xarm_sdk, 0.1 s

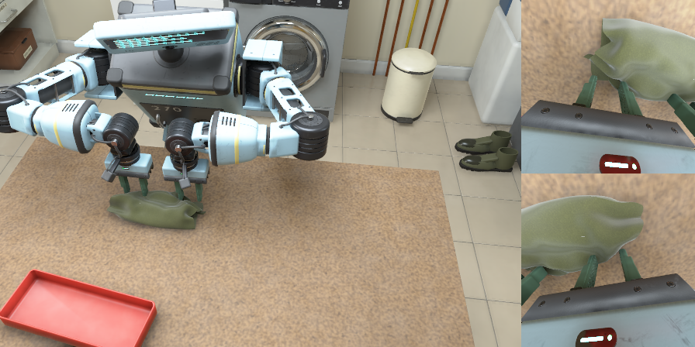R 434 -61 34, 0 0 -100, -1 -100 0, 40. L 436 92 35, -1 1 -100, 1 -100 -1, 40. Base. Camera 1291 380 995, -71 -8 -70, -12 99 1
right.set_servo_cartesian([434.2, -60.8, 34.1, 179.7, 0.1, -0.6])
right.set_gripper_position(308)
left.set_servo_cartesian([436.4, 91.7, 35.1, -179.7, 0.4, 0.4])
left.set_gripper_position(308)
base.move(0.0, 0.0, 0.0)

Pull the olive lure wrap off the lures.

right.set_servo_cartesian([434.2, -60.8, 14.1, 179.8, 0.0, -0.5])
left.set_servo_cartesian([436.3, 91.7, 15.1, -179.7, 0.3, 0.4])
